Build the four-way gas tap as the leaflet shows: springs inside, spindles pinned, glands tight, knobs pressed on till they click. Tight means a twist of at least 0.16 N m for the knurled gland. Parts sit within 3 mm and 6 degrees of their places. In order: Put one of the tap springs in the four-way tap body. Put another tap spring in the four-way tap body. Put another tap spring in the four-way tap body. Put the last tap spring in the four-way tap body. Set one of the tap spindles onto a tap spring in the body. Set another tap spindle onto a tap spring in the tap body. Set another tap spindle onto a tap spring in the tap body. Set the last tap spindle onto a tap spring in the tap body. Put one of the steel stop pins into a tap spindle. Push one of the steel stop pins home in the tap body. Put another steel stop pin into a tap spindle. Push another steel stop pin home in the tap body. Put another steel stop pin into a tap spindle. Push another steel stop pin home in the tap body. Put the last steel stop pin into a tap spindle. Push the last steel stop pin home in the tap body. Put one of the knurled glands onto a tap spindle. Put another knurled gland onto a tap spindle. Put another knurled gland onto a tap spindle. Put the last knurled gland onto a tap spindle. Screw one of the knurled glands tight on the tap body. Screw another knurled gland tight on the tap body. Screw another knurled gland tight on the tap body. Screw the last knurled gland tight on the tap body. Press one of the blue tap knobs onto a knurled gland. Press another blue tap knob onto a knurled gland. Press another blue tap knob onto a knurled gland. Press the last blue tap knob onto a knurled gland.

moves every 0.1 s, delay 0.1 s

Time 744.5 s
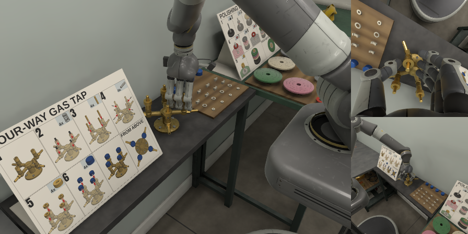C537 R509651475499600500478500402040t500467676i530530678m500530678r470530678e525524397

hold
R501499500t500505500i500497501m500496500r500497501
Rt500513500i500489501m500488500r500489501
R500500500i500488500m500488500
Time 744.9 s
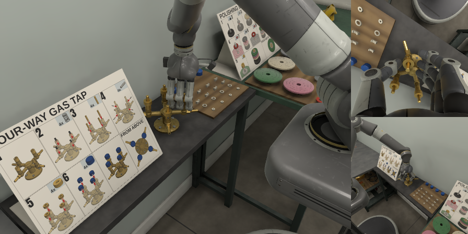C537 R510651475499600500479500402033t500471676i530527679m500527678r470527678e525523397

Rt500502500i500499500m500499500r500499500
Rt500505497i500501498m500501499r500501498
Rt500515493i500497497m500496497r500497497
Rt500525489i500490496m500490496r500490496
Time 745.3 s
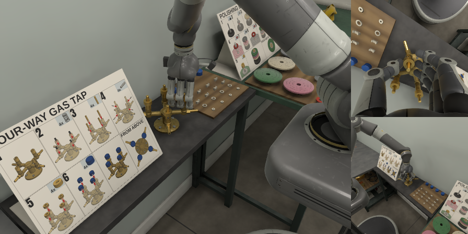C537 R510651476499600500479500402025t500474676i530522677m500523677r470522677e525523397

Rt500524489i500490497m500490496r500490497
Rt500524490i500491498m500487496r500491498
Rm500485496
Ri500496499m500484495r500496499
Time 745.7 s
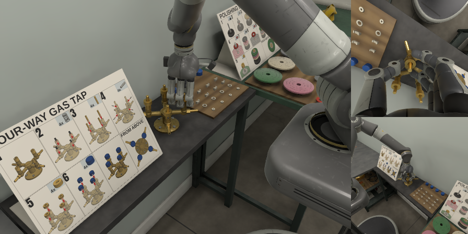C537 R510651476499600500479500402022t500478674i530511674m500524677r470511674e525524398

hold
Rt500522491
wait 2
R501498494499502500500
R503497492499504500500m500483495
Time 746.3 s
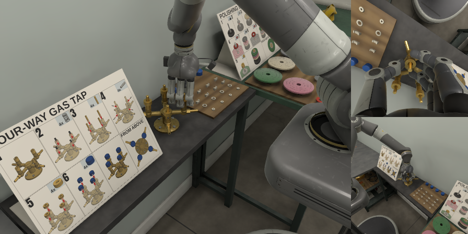C537 R510651476498600500477499403022t500478675i530509673m500523677r470509674e525523398

R503497492500504500500t500523490m500484495
R502498493500504499500t500524489m500486496
R502498493499503499500t500525489
hold
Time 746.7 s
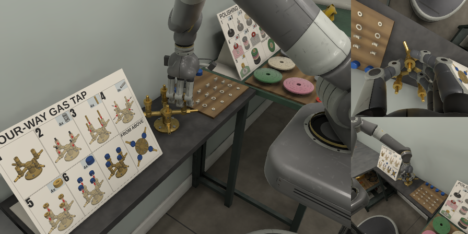C537 R510651476499600500472500404022t500477675i530509673m500523678r470509674e525523397

hold
hold
hold
R502498493499503500500
R502498493499505500500
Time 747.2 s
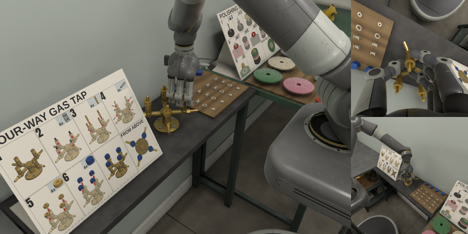C537 R510651476498600500470499405022t500477675i530509673m500523678r470509674e525523397

R502498493500505499500
R502498493500505499500
R502498493499504500500
hold
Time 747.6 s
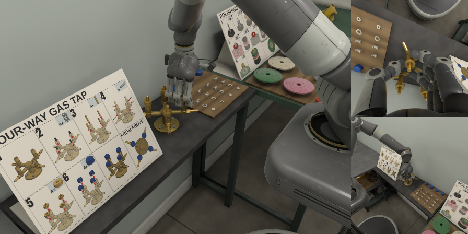C537 R510651476498600500463499407023t500477675i530509673m500523678r470509674e525524397

hold
R501499493
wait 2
R501499493499502499500
R501499493499505499500
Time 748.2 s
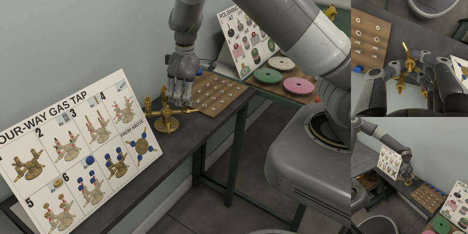C537 R510651476498600500463499407023t500477675i530509673m500523678r470509674e524524397

R501499493499506500500
R500499493500505500500
R500499493500503500500
R500499493499501500500m500485495
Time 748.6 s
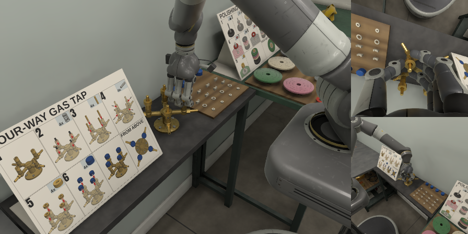C537 R510651476499600501456500410023t500477675i530509673m500524678r470509674e524524396

hold
hold
hold
R500499499500500500500
hold
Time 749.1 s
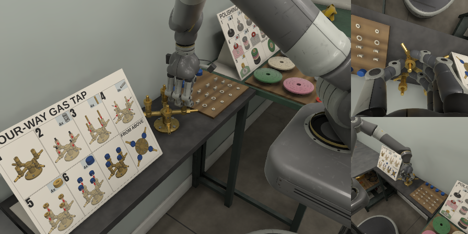C537 R510651476498600500456499410023t500478675i530509673m500524678r470509674e524524397

Rt500524489i500498500m500481494r500498500
Rt500523490m500480494
R500500499m500479493r500498500
hold
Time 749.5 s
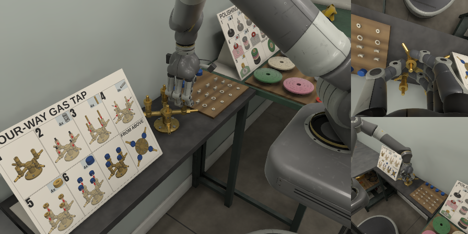C537 R511651477498600500456499410022t500481675i530508673m500526679r470508674e524524397

hold
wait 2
R500500500
hold
Ri500498500m500475492r500499500
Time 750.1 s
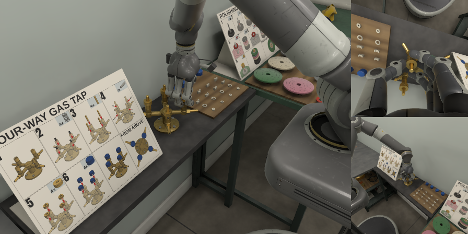C537 R511651477498600500456499410022t500482674i530508673m500527679r470507673e524525398

hold
Rt500513495i500499500m500484496
Rt500502499i500501500m500497499r500501500
Rt500499500i500503500m500501500r500502500
Rt500498500i500504500m500502500r500504500
R500500499t500497500i500505501m500504500r500505501
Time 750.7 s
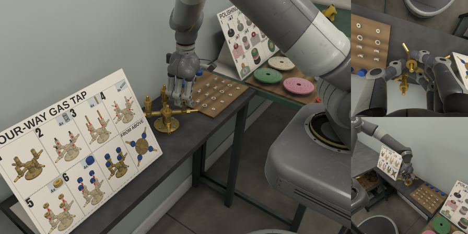C537 R511651477498600500456499410026t500479675i530508673m500529679r470508673e524525398

Rt500494500i500511502m500506500r500511502
Rt500487500i500518503m500508499r500518503
Rt500487500i500518503m500503499r500518503
Rt500491500i500513502m500498499r500513502
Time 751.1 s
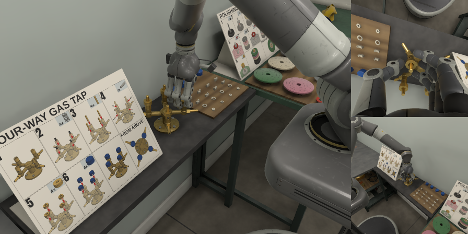C537 R511651477498600500455499410043t500469675i530524676m500536679r470524676e524525397

Rt500496501i500508502r500507502
R500498499500498500500r500504501
R500494495499495500500
R500489493499490500500
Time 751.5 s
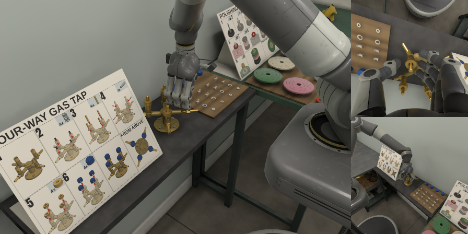C537 R511650476498600499459499409044t500465676i530531678m500533678r470531678e525523397

R500484496500484500500
R500481499500479500500
R500481500500478500500
R500482500500478500500
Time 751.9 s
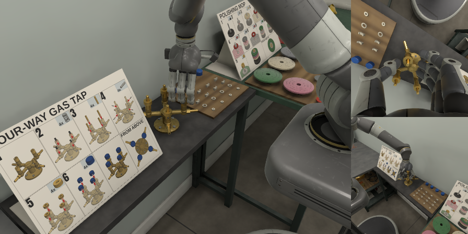C537 R511642475498600499487499401044t500465676i530531678m500532678r470532678e530518395

R500482501500478500500
R498483503500478500500
R495487505500478500500
R492493507500478499500
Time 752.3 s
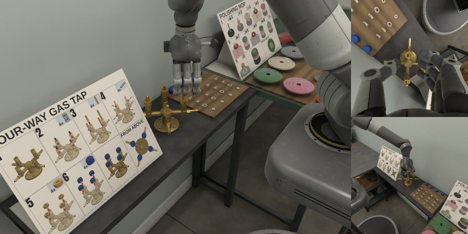C537 R510635476499600499522499402044t500465676i530531678m500532678r470532678e535514396

R488497510500478500500
R486499511500477500500
R486499512500477500500
R486500512500478500500
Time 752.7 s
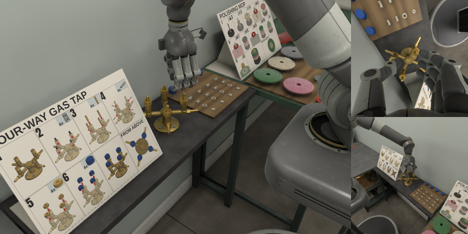C537 R504634481500600498555499417044t500465676i530532678m500532678r470532678e533516401

R485500512500478501500
R485500512500478501500
R486501512501478501500
R487503510501478501500
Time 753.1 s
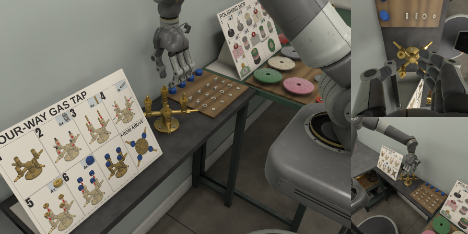C537 R498634486500600498580499440044t500465676i530532678m500532678r470532678e532518406

R489505508500478500500
R493509506500478500500
R497514503500478501500
R498517501500478501500
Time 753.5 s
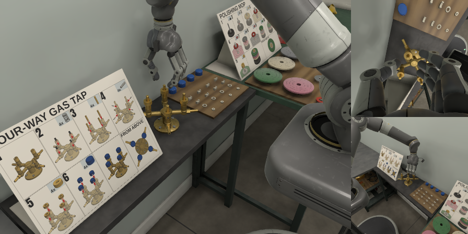C537 R494638489500600498596499472044t500465676i530532678m500532678r470532678e530521411

R500518500501478500500
R500518500501479500500
R500516500500482501500
R501513500500486501500
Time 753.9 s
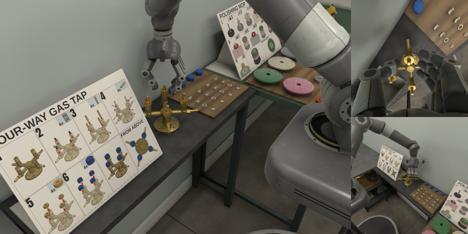C537 R494646489501600499600499504044t500465676i530532678m500532678r470532678e529523414

R501509500500490500500
R500506499500494500500
hold
R501500500500499500500
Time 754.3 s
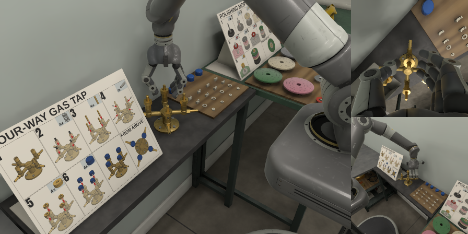C537 R494649489501600499599500514044t500465676i530532678m500532678r470532678e529524416

hold
R500500500
Rt500502500i500499500m500499500
R499501502t500505499i500498500m500497500r500498500
R499501503t500506500i500494500m500494500r500495500
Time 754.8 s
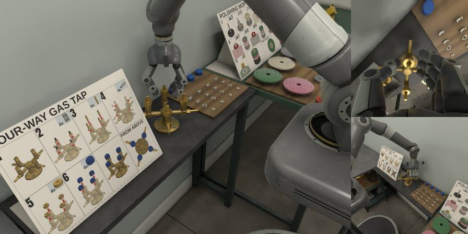C537 R494649489501600499599500515041t500467676i530531678m500532678r470531678e529525416

Rt500512500i500488500m500488500r500488500
Rt500504500i500497500m500497500r500497500
R500500500t500504499i500498499m500498499r500498500
Rt500507498i500498499m500498499r500499499
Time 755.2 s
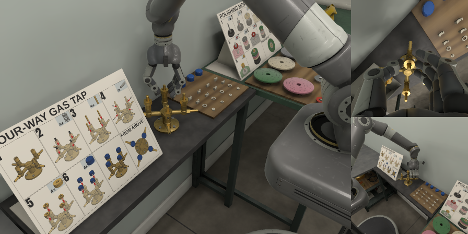C537 R494650490501600499599500515028t500473676i530524678m500525678r470525678e528525416

Rt500509497i500496499m500495499r500496499
Rt500509497m500496499
Rt500509497i500496499m500495499r500496499
hold
Rm500494499
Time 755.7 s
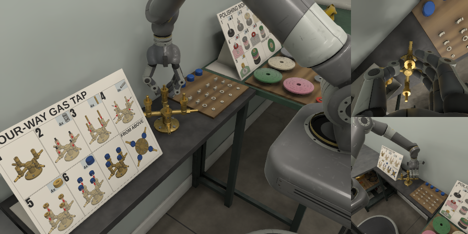C537 R493650490501600499599500515024t500476675i530519677m500524678r470520677e528525416

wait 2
R502500500500509500500r500499500
R502500500500519500500m500494498
R502500500500529500500
R502500500500537500500
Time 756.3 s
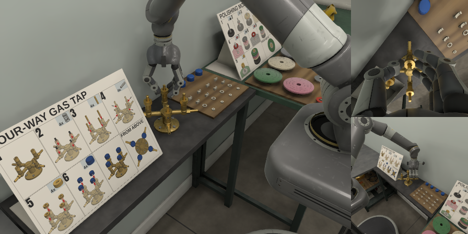C537 R493650490500600499600500495024t500476675i530519676m500523678r470519676e527526415

R502500500500541500500
R501500500500541500500
R501500499500541499500
R501500499499541499500i500499500
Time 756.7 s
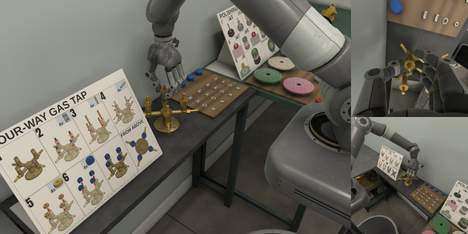C537 R493650490499600499579500438024t500476675i530519676m500523678r470519676e523529411

R501500499499541500500
R501500499500541500500
R501500499500541500500
R501500499500541500500
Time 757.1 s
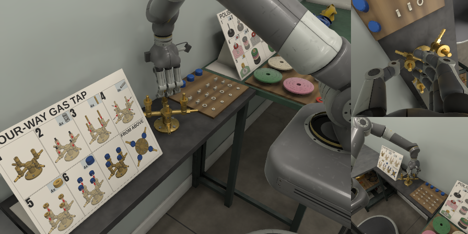C537 R493650490499600499526499403024t500476675i530518676m500523678r470519676e521531409

R500500499500541500500
R500500499500541500500m500493498
R500500499500541500500
R500500499499541500500t500508498
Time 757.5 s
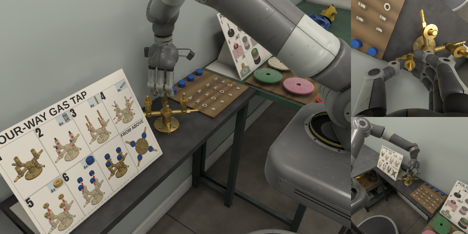C537 R493650490498600500463499407024t500476675i530518676m500524678r470519676e518534406

R500500499499540500500
R499500500500540500500
R499500499500540499500
R499500500500540500500
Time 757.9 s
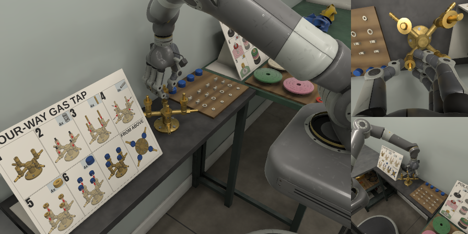C537 R493650490499600500415499447024t500476675i530518676m500524678r470519676e516536404

R499500500500541500500
R499500500500541500500
R499500500500540500500
R499500501500540500500
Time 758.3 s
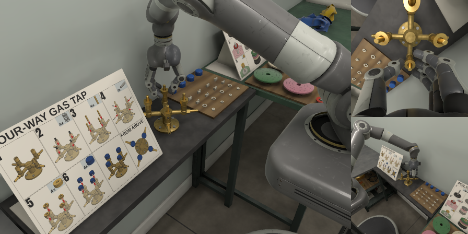C537 R493650490499600501400499507024t500476676i530518676m500524678r470519676e514539403

R499500501500540500500
R499500501500540500500
R500500501500532500500
R500500501500522500500
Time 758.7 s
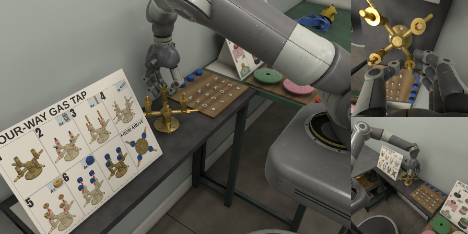C537 R493650490500600501422500563024t500476676i530518676m500524678r470519676e513541402

R500500501500512501500
hold
R500500501500500500500
hold
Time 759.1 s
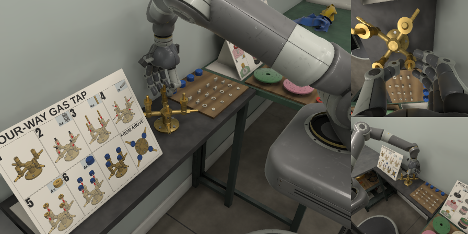C537 R494650490500600501433499574024t500476676i530518676m500524678r470519676e513541402

Rt500506498m500494498
Rt500502499m500498499
Rt500499500i500501500m500501500r500501500
Rt500498500i500502500m500502500r500502500
Rt500497500i500504500m500503500r500504500
Rt500496500i500505500m500505500r500505500
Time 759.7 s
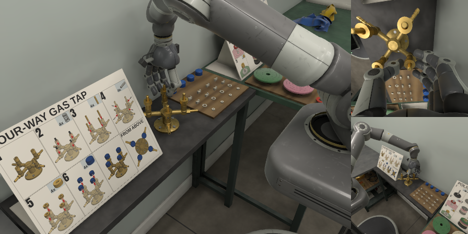C537 R494650490500600501433499574028t500474676i530519676m500526678r470521676e513541402

Rt500493500i500509501r500507501
Ri500508501r500507501
Rt500496500
Rt500499500i500504501
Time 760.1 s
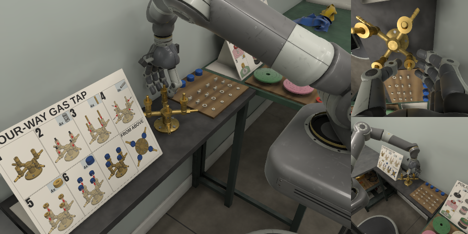C537 R494650490500600501432499574038t500468676i530528677m500530678r470528677e513541402

R500499500500499500500r500502501
R500500500500493500500
R500500500500484500500
R500500500500471500500
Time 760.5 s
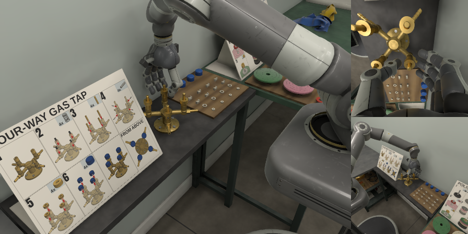C537 R493650490500600501424499565039t500468676i530530678m500530678r470530678e513540402

R500500500500460500500
R500500500500455500500
R500500500500454500500
R500499500500455500500
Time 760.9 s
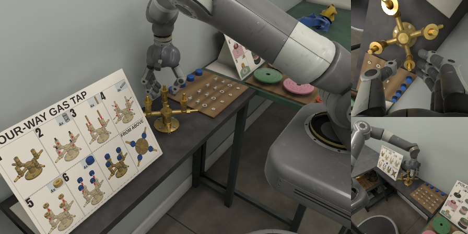C537 R493650490499600500400499503039t500468676i530530678m500530678r470530678e515538404

R500499500500455500500
R500500499500454500500
R500500500500455501500
R501500500500455501500
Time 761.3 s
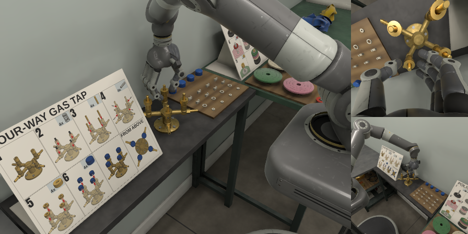C537 R493650490499600500422499438039t500468676i530530678m500530678r470530678e517535405

R501500500501454500500
R500500499501454500500
R500499500500455500500
R501500501500455500500
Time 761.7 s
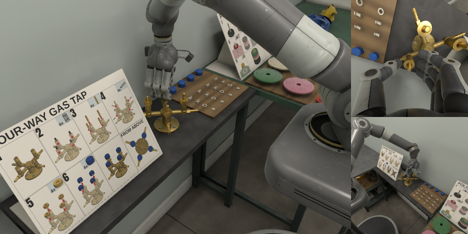C537 R493650489499600499482499402039t500468676i530530678m500530678r470530678e519533407

R500500500500455500500
R500500499500455500500
R501499500500455500500
R501500500500454501500
